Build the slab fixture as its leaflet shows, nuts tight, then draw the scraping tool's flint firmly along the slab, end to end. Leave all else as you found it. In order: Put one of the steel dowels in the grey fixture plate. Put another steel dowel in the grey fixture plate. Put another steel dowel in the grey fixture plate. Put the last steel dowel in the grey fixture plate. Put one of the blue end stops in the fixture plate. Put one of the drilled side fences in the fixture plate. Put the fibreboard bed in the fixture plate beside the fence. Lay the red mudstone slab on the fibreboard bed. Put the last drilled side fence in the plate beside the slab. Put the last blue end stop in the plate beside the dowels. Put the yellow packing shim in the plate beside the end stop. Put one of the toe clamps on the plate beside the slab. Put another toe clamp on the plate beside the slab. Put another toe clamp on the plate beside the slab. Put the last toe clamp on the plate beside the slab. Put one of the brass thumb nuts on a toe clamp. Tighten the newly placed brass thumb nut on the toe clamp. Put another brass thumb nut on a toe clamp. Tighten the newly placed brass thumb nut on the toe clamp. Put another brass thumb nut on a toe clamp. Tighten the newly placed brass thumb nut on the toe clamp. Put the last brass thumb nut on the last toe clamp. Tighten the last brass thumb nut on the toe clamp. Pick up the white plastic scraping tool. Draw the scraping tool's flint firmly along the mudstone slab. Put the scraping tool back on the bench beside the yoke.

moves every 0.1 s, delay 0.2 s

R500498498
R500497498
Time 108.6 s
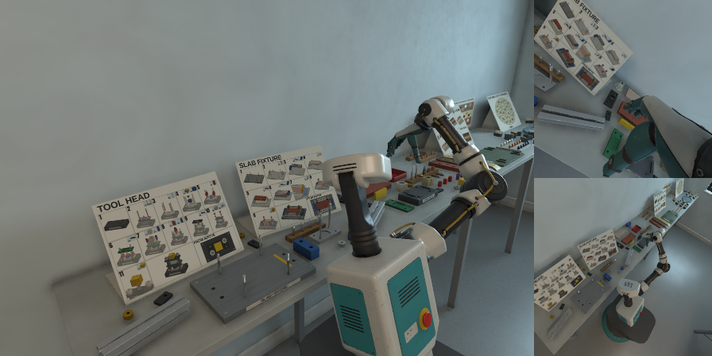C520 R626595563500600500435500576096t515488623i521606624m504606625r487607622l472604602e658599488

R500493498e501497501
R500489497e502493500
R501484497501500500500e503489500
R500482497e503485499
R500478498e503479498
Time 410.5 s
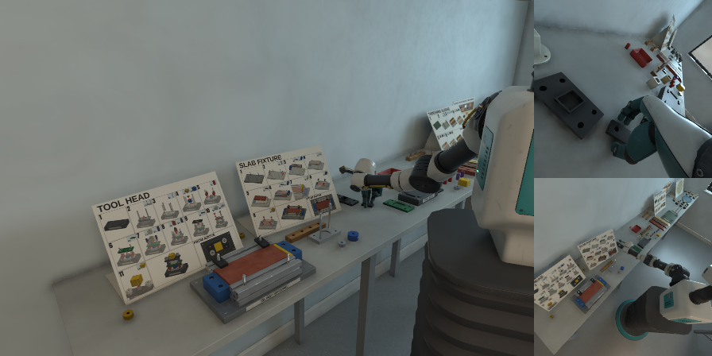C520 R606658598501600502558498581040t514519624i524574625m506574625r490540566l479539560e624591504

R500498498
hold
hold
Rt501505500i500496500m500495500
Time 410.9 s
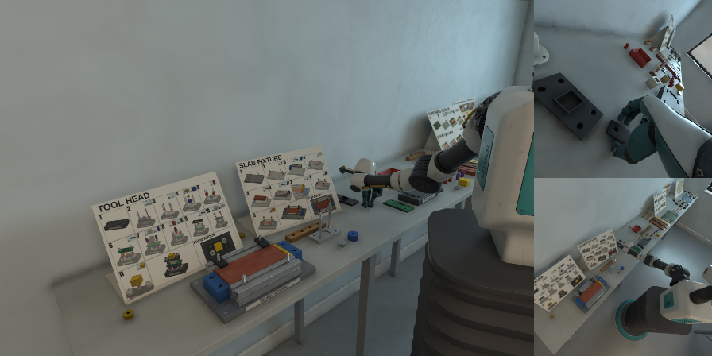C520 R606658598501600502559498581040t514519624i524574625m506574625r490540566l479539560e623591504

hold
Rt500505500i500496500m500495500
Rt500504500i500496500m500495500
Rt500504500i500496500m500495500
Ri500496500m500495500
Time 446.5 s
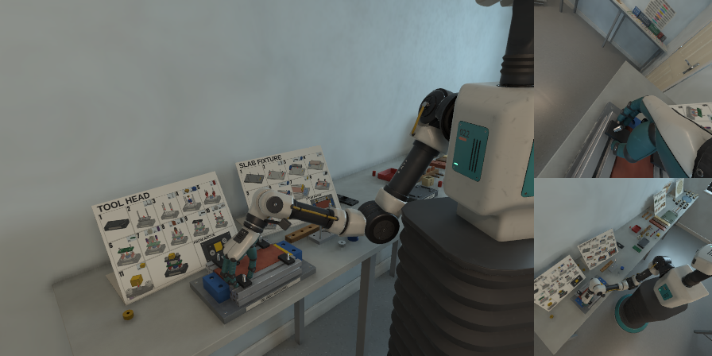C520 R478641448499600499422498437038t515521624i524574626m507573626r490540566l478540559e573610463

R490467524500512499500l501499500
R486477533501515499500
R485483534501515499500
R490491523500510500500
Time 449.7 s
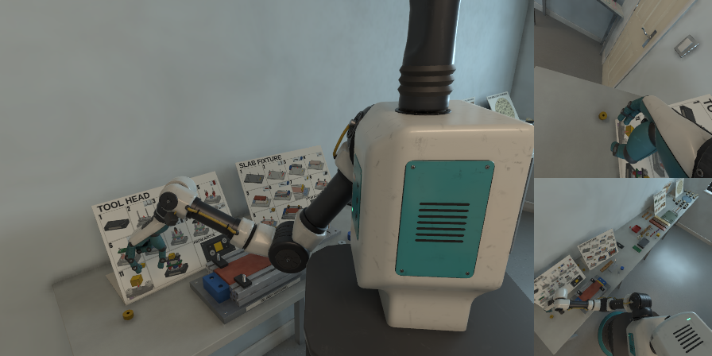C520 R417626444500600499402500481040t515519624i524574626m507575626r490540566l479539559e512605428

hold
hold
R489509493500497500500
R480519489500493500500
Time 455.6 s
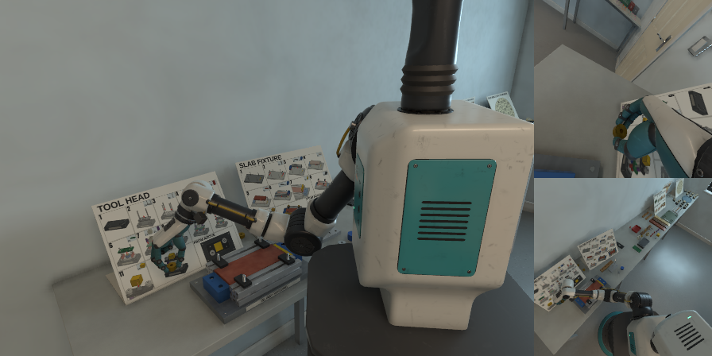C520 R427636458500600500408500462019t515529624i524563626m506563625r490543556l478542551e521605444

hold
hold
hold
B503503500
B507507500
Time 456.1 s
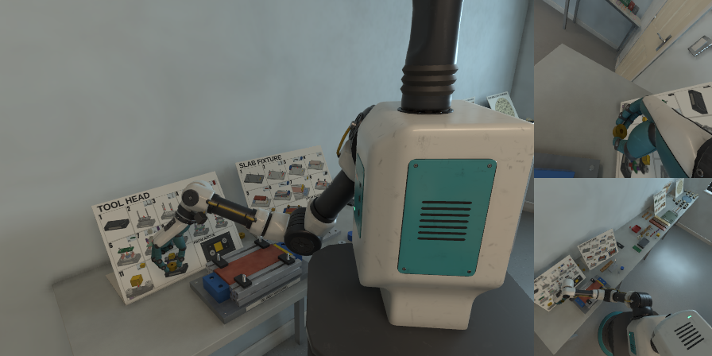C520 R427636458500600500408500462019t515528624i524563626m506563625r490543556l478542551e521605444

R499498498 B508507500
hold
hold
hold
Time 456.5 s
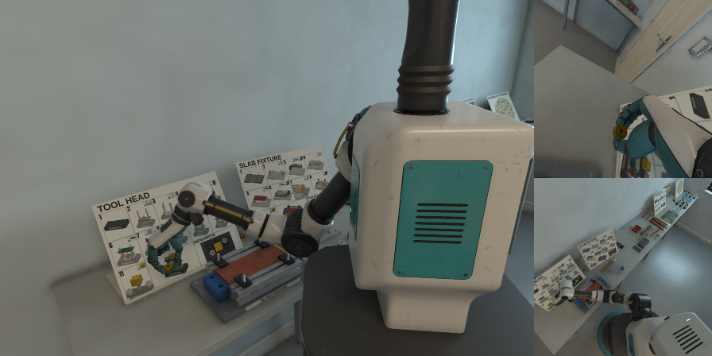C520 R423636456500600500408500462019t515528624i524563626m506563625r490543556l478542551e518605442

hold
hold
hold
hold
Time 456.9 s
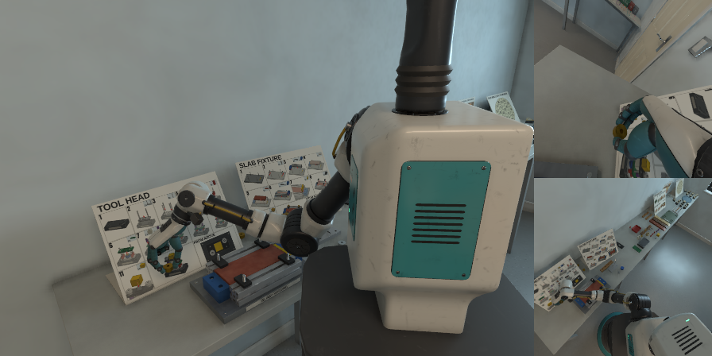C520 R424636457500600500408500462019t515528624i524563626m506563625r490543556l478542551e519605442

hold
hold
hold
R513494505500494500500
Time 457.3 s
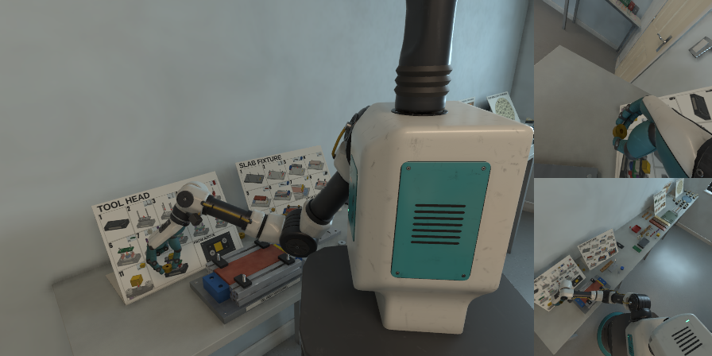C520 R424636456500600500408500462019t515528624i524563626m506563625r490543556l478542551e518605442

R525490511500488500500
R534488517501485500500
R537487518500483500500
R538487518500482500500
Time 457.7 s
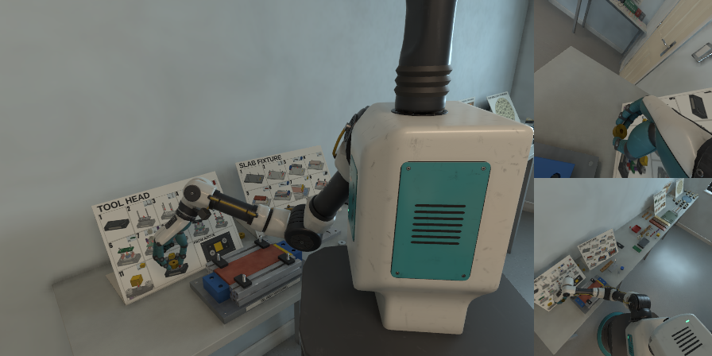C520 R429634460500600500412500453019t515528624i524563626m506563625r490543556l478542551e522604447

R537486518500482500500
R537487517500483500500
R535488516499484500500
R531493514499486500500
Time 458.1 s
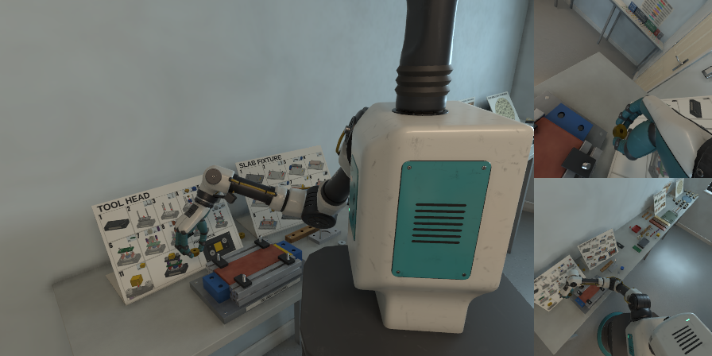C520 R444630468500600501425500433019t515528624i524563626m506563625r490543556l478542551e534597463

R524498511500489500500
R514500507500493500500
hold
hold
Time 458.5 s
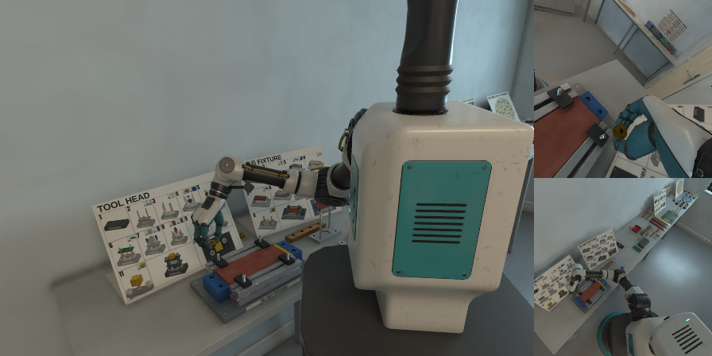C520 R455628474499600501438500421019t515528624i524563626m506563625r490543556l478542551e543587474

hold
hold
hold
hold
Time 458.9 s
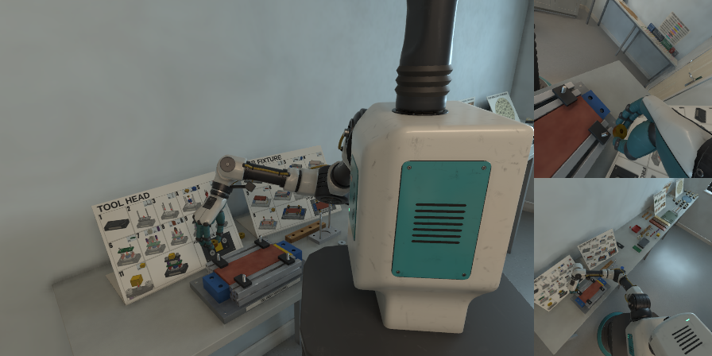C520 R455628475499600500439500420019t515528624i524563626m506563625r490543556l478542551e544586475

R500498498
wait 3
R505504497
R509508495500500499500
R509510495
R505508497
R502505498
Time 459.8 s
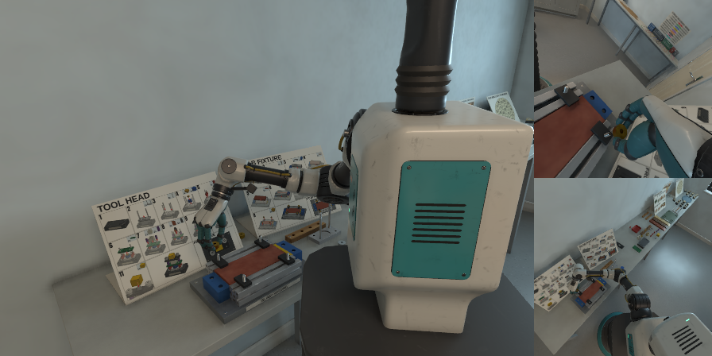C520 R456630474500600500439500420019t515528624i524563626m506563625r490543556l478542551e546586475

hold
hold
hold
R501499499
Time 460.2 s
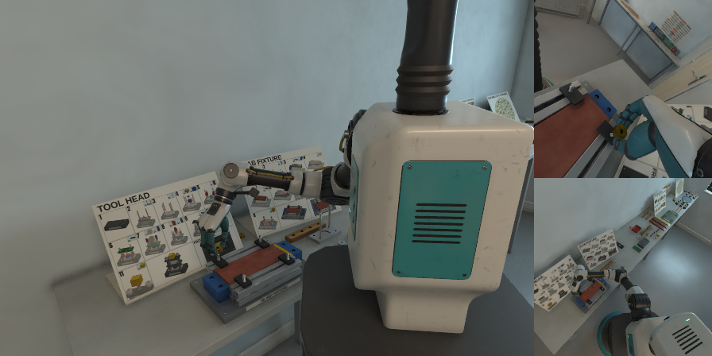C520 R458633473500600500439500420019t515528624i524563626m506563625r490543556l478542551e547587475

R501501499
R501503499500500501500
R500504498
R500504498
R500504498
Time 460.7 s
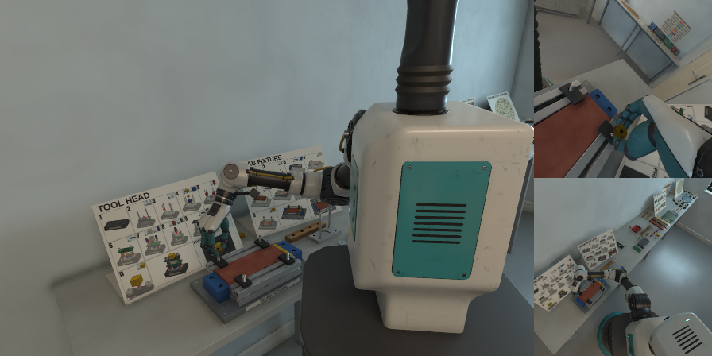C520 R458634473499600500439500420019t515528624i524563626m506563625r490543556l478542551e547587474

R500503499
R500503499
R501503499
R501503499
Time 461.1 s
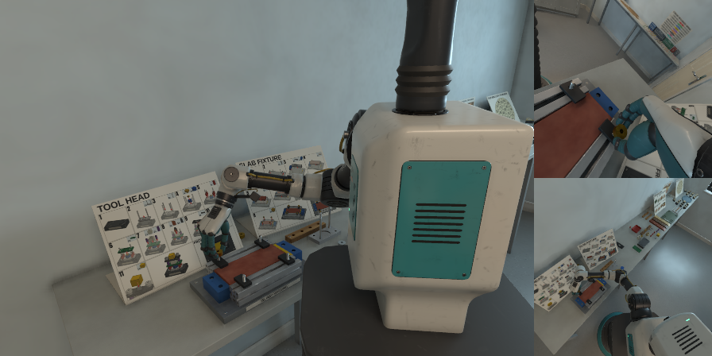C520 R458636473499600500439500420019t515528624i524563625m506563625r490543556l478542551e547588474

R501503499
hold
Rt503513497i498490497
hold
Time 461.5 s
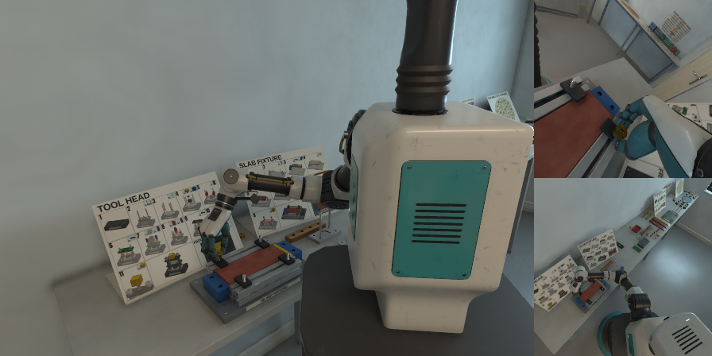C520 R458638473499600500439500420019t514529624i524563625m506563625r490543556l478542551e547589473

hold
Rt502507499i499495499m500497499
Rt500501500i501500500m500500501
Rt500498500i500502500m500502500
Rt500496500i500504500m500504500
Rt500492499i500509499m500509499r500499502l500499501
Rt501494500i500508500m500509500r500497503l501497503
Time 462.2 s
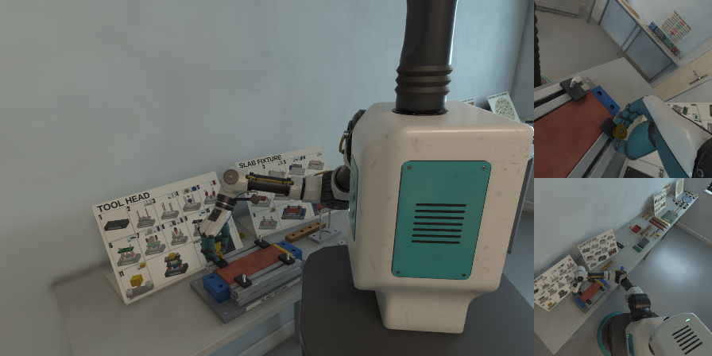C520 R458638473499600500439500420023t514527624i524565626m506565626r490543556l478542551e547589473

Rt501497500m500506500r500498506l500499504
Ri499501500m500501500r500499504l500499503
Rt500501500r500500503l500499506
Rr500500502
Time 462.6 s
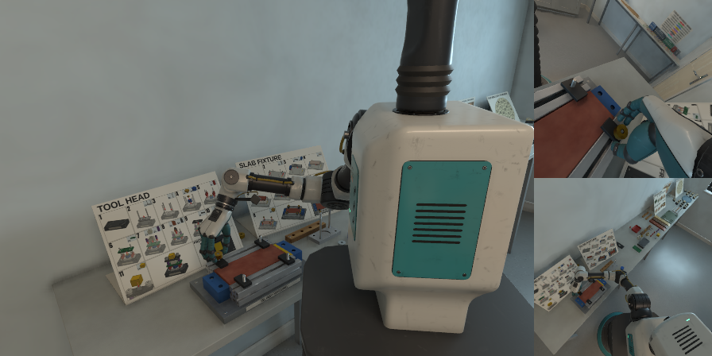C520 R458638473499600500439500420038t515520624i524573626m506574626r490540561l478540554e547589473

Rm500499500r500500502
Rr500500502
Rr500500502
R499498498r500500502
R495497494500500499500r500500502
R491496490
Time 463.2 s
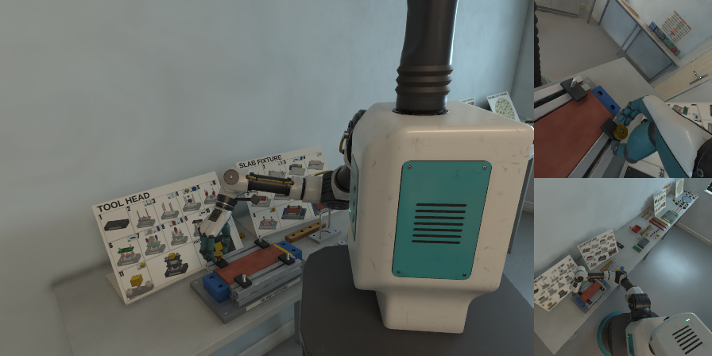C520 R458638473499600500439500420036t515521624i523572625m506572625r490540564l478539559e547589473

R494497487
R500498486t500502500
R501498484t500506500
R498498484t502509499
